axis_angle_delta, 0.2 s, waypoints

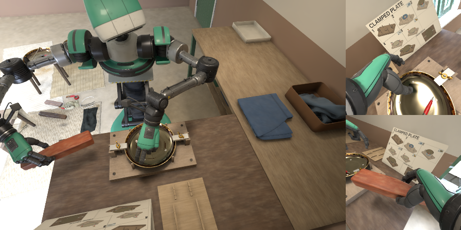R 607 -283 145, -10 46 -88, 92 39 10, 42, tips 15 16 125, 23 74 125, 7 72 125, -10 43 56, -22 42 51. L 624 71 146, -10 -22 -97, -98 19 6, 78, tips 15 -2 124, 23 -93 126, 6 -96 125, -10 -40 66, -22 -39 60. Base. Camera 955 143 796, -60 9 -80, 12 99 2

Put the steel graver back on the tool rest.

right position: -2.4 -0.4 -10.1; rotation: -0.05 0.16 -0.98 3.5; gripper: 2.7; thumb: 0.4 3.6 -1.0; index: -0.2 -1.7 -0.4; middle: -0.2 -1.7 -0.7; ring: 0.0 0.0 0.0; little: 0.1 -0.1 0.1
left position: -2.2 0.6 -1.4; rotation: 0.46 0.13 -0.88 31.9; gripper: 4.2; thumb: 0.0 -2.1 0.0; index: 0.0 1.7 0.0; middle: 0.0 1.9 0.0; ring: 0.0 0.0 0.0; little: 0.0 0.0 0.0
base: -0.1 0.1 0.0
